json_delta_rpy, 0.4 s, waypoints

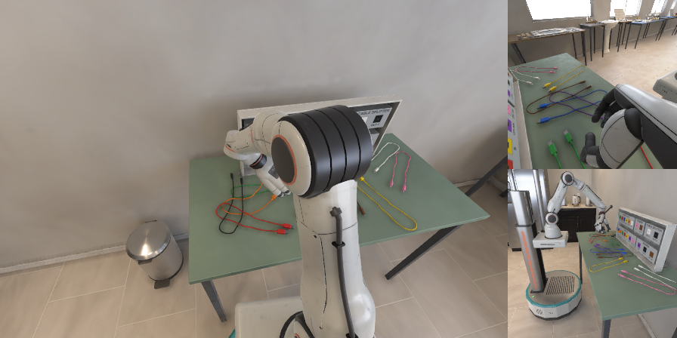R 578 -46 109, 44 -33 -83, -72 -68 -11, 13, tips 24 43 155, 25 91 157, 9 62 105, -14 57 94, -31 55 85. Base. Camera 23 149 731, 71 -7 -70, -10 -100 0

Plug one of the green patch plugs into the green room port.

{"arm": {"position": {"x": 52.8, "y": -15.9, "z": -50.5}, "rotation": {"roll": -0.4, "pitch": -1.7, "yaw": -13.9}, "thumb": {"thumb_x": 0.1, "thumb_y": 0.1, "thumb_z": 0.0}, "index": {"index_x": 0.0, "index_y": -0.2, "index_z": -0.1}, "middle": {"middle_x": 0.0, "middle_y": 0.1, "middle_z": 0.2}, "ring": {"ring_x": 0.0, "ring_y": 0.1, "ring_z": -0.2}, "little": {"little_x": 0.5, "little_y": 0.2, "little_z": -0.8}}, "base": {"forward": 0.1, "left": 0.0, "turn_left": 0.0}}
